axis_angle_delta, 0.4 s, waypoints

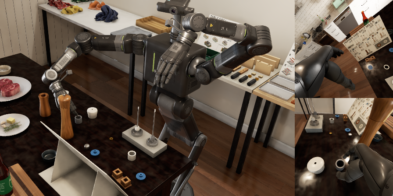R 423 -292 65, -43 24 -87, 49 87 0, 30, tips 15 16 124, 15 78 125, 6 44 74, -10 40 66, -21 39 59. L 398 277 491, 0 0 -100, -100 0 0, 96, tips 15 12 123, 21 -106 124, 4 -106 125, -13 -107 122, -28 -104 102. Base. Camera 1269 932 1056, -65 -56 -52, -68 73 7

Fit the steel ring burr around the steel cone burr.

right position: -0.1 0.4 -0.3; gripper: 3.0; thumb: 0.0 0.1 0.0; index: 0.0 0.0 0.0; middle: 0.1 0.0 0.0; ring: 0.0 0.0 0.0; little: 0.0 0.0 0.0
left position: 0.0 0.0 0.0
base: 0.0 0.0 0.0
